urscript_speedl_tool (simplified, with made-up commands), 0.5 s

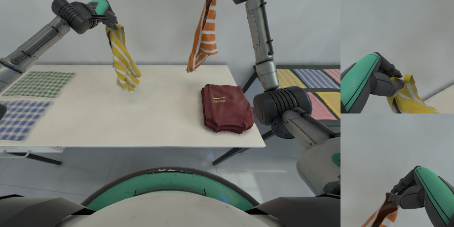R 165 87 665, -13 57 81, -9 -82 57, 0, tips 14 38 125, 21 51 126, 3 51 126, -13 47 121, -28 49 109. L -248 195 612, 6 77 64, -6 64 -77, 0, tips 15 -40 124, 20 -54 126, 2 -49 126, -13 -47 122, -28 -49 110. Base. Head 0 54. Camera 1424, 0 83 56, 100 0 0

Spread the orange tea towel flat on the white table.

right: speedl(in_tool([0.000, 0.000, 0.000, 0.00, 0.00, 0.00]), a=5)
right: rq_move(255)
right: set_thumb([0.000, 0.000, 0.000])
right: set_index([0.000, 0.000, 0.000])
right: set_middle([0.000, 0.000, 0.000])
right: set_ring([0.000, 0.000, 0.000])
right: set_little([0.000, 0.000, 0.000])
left: speedl(in_tool([-0.001, 0.000, 0.000, 0.00, 0.00, 0.00]), a=5)
left: rq_move(255)
left: set_thumb([0.000, 0.000, 0.000])
left: set_index([0.000, 0.000, 0.000])
left: set_middle([0.000, 0.000, 0.000])
left: set_ring([0.000, 0.000, 0.000])
left: set_little([0.000, 0.000, 0.000])
set_base([-0.041, 0.201, 0.009])
set_head([0.00, 0.00])
